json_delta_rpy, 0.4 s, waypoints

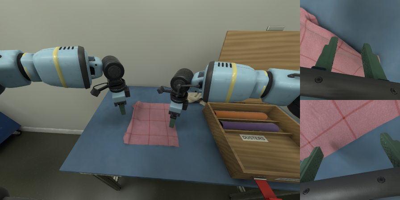R 534 -84 52, 0 -1 -100, 96 -26 0, 97. L 532 169 90, -1 0 -100, 93 37 -1, 40. Base. Head 5 42. Camera 207 7 451, 74 6 -67, 9 -100 0

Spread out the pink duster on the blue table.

{"right": {"position": {"x": 13.4, "y": 0.4, "z": -19.0}, "rotation": {"roll": 0.0, "pitch": 0.1, "yaw": 15.4}, "grip": 0.92}, "left": {"position": {"x": 18.9, "y": 3.2, "z": 1.4}, "rotation": {"roll": -0.3, "pitch": -0.5, "yaw": -14.8}}, "head": {"pan": -0.1, "tilt": 0.0}}
